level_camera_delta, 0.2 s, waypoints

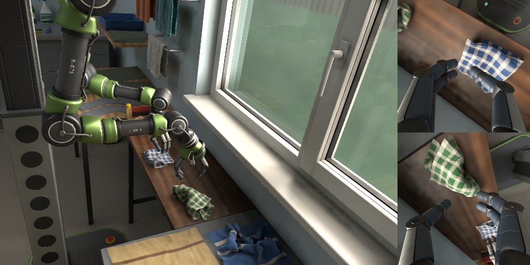R 38 700 947, -1 100 9, -100 0 -9, 47, tips 0 -33 145, 12 32 146, -12 31 147. L -89 745 1178, 26 93 -25, -67 36 65, 23, tips 0 21 146, 12 -19 147, -12 -19 147. Base. Camera 822, 5 48 88, 99 -10 0

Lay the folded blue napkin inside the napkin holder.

R500499499500500500501t500500500i500500501m500500500 L500494501496496496499t500500500i500500500m500500500 B500500500
